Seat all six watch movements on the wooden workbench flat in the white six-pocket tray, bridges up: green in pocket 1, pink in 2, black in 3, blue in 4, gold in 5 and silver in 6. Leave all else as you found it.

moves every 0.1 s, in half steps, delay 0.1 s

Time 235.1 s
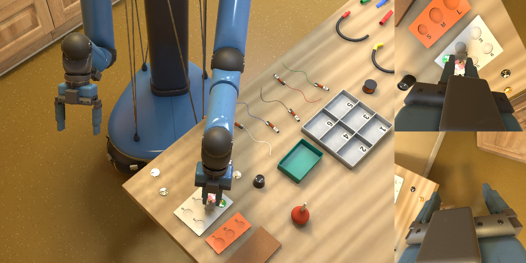C558 R426809436497577436403512519094e430828522 L518834394497597478401500513025e529793485

L500512480
L501510492
L500506496
hold
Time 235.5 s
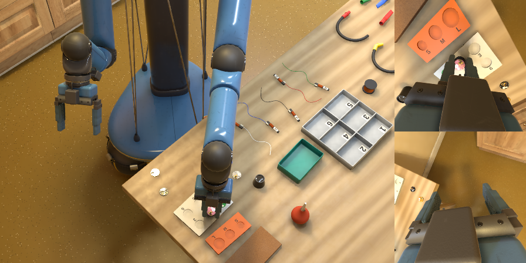C558 R426809436497577436403512519094e430828522 L518837388497597478401500512025e529785480

hold
hold
L498502500
L498504498
L498504496
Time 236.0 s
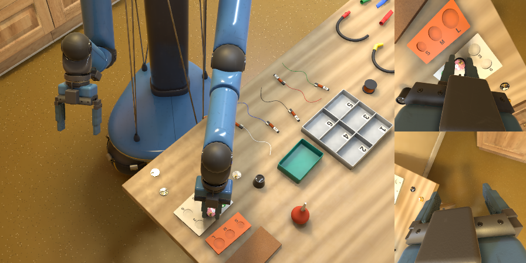C558 R426809436497577436403512519094e430828522 L518838388497597478401500512025e529785480

L500504496
hold
L500502500500500500510
L500500500500500500507
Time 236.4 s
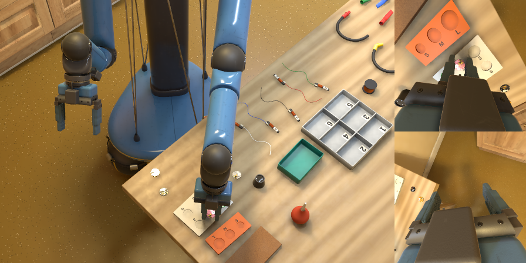C558 R426809436497577436403512519094e430828522 L517839387497597478401500512025e529784479

L500500500
hold
hold
hold
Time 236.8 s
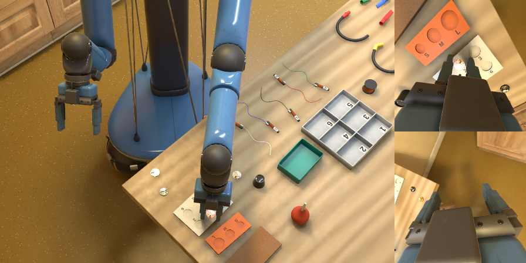C558 R426809436497577436403512519094e430828522 L517839387497597478401500512032e529783479

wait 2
L496490504498500500505
L489480507496502502500
L470476515494506501500
L449476527490510503500
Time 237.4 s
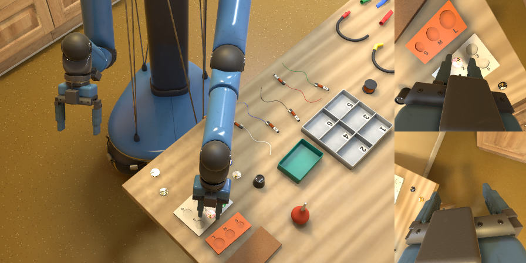C558 R426809436497577436403512519094e430828522 L516836388496597476401500513037e528786480

L428482537486514503500
L419488542484516502500
L415494544483516504500
L415500544483516504500
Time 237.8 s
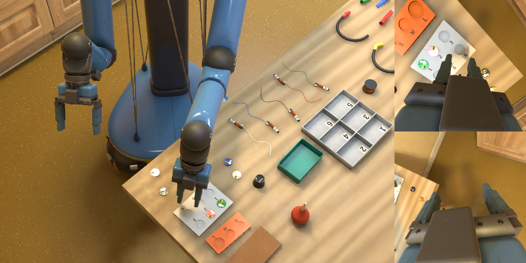C558 R426809436497577436403512519094e430828522 L500832396491594466403500524037e523798490

L426506539485514505500
L443512530488510503500
L464514518494506501500
L483514508
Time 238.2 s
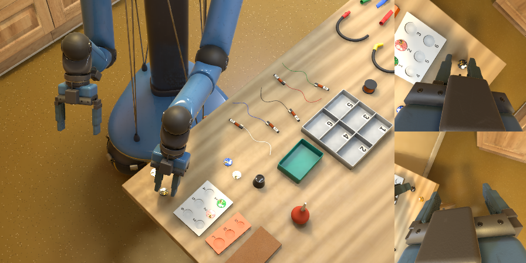C558 R426809436497577436403512519094e430828522 L485834404486589457406501533037e519807500

L494510501
hold
hold
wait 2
L500512500
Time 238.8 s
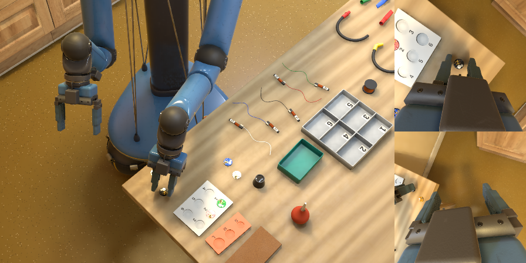C558 R426809436497577436403512519094e430828522 L484836404485589457406500533037e518808501

L500522500
L500518500
L500508500
L500504500
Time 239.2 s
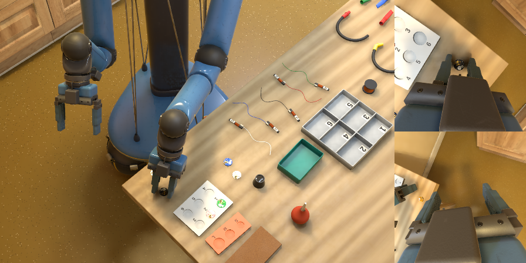C558 R426809436497577436403512519094e430828522 L484839404485589457406500533037e518808502

hold
hold
L500500500498500500485
hold
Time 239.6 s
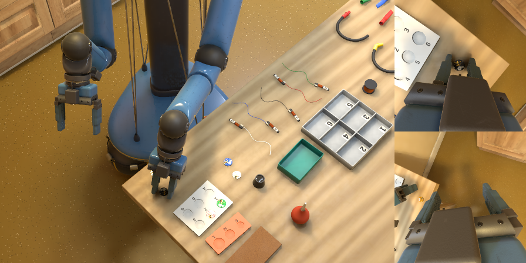C558 R426809436497577436403512519094e430828522 L484840404485589457406500533037e518808502

L500500500500500500500
hold
L502500500
hold
L500500500500500500495
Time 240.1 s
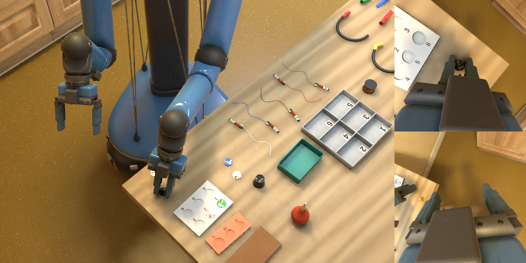C558 R426809436497577436403512519094e430828522 L484840404485589457406500533025e518809502

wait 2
L502490498
L507480495502498500500
L524472482504494500500
L542470466504492498500
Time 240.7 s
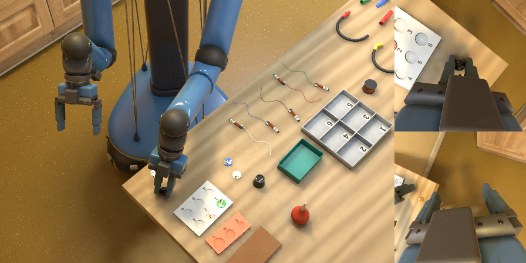C558 R426809436497577436403512519094e430828522 L484838404486589457405500533025e518808501

L557476454506490499500
L568486445508486499500
L570492441506486499500
L566498440506488499500
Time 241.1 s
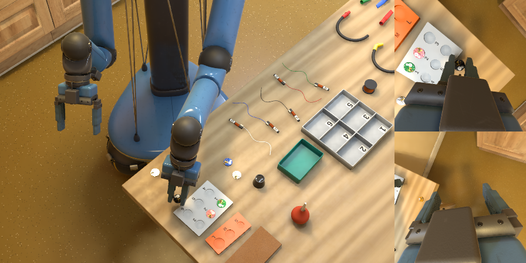C558 R426809436497577436403512519094e430828522 L496833394490591461403500525025e521800492

L556506447506490499500
L542512458504490498500
L525516472
L508514483
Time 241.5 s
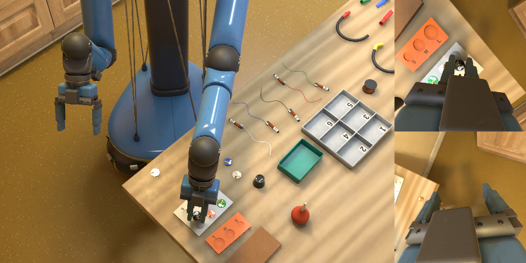C558 R426809436497577436403512519094e430828522 L509834382494593465401500517025e525787481

L501510492
L500504496
hold
hold
